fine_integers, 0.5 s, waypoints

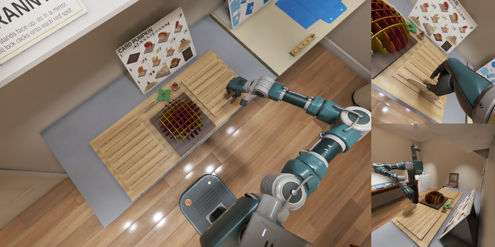R 441 -435 145, -1 0 -100, 99 11 -1, 6, tips 15 32 125, 16 62 126, 7 44 74, -10 40 66, -21 39 59. Base. Camera 274 37 1082, 20 -19 -96, -65 -76 1
44113,-43481,14526,-20912,-23300,114,597,1511,3159,12491,1582,6162,12565,668,4350,7373,-975,4006,6597,-2131,3898,5937,0,0,0

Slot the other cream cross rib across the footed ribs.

43836,-45954,12060,-22007,-22413,22,647,1508,3162,12492,1578,6163,12563,665,4356,7356,-981,4033,6580,-2089,3926,5895,-3,-9,-2
